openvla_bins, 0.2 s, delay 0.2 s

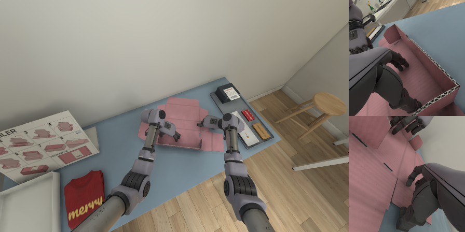R 207 68 874, -6 18 98, -96 -28 -1, 31, tips 15 15 108, 24 77 109, 5 44 74, -11 40 66, -27 37 60. L -33 136 818, -2 53 85, -98 -18 9, 83, tips 15 2 124, 25 -96 125, 5 -96 125, -11 -40 66, -27 -38 59. Base. Camera 795, 0 -50 -87

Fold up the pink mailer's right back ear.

127 127 125 134 104 133 79 128 128 128 128 128 128 128 128 128 128 128 128 128 128 128 128 128 128 128 128 128 236 128 128 128 128 128 128 128 128 128 128 128 128 128 128 128 128 128 128
